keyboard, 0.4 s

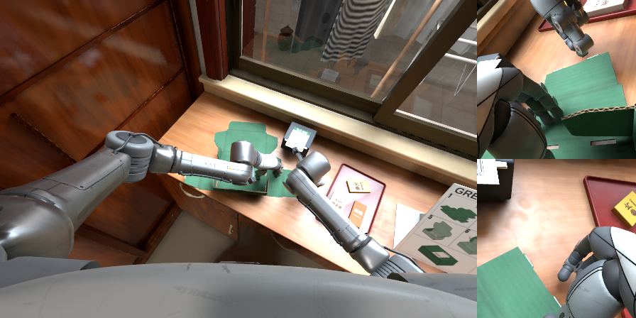R 244 785 360, -37 93 -3, 89 36 30, 27, tips 15 21 122, 17 81 123, 6 47 80, -11 43 72. L 120 796 406, 0 100 0, -95 0 -32, 59, tips 12 -13 134, 25 -88 136, 7 -88 135, -11 -89 131. Base. Head 2 58. Camera 815, 0 85 53, 100 0 0

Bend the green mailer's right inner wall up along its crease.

L> f7 s1 middle 0 -1 0
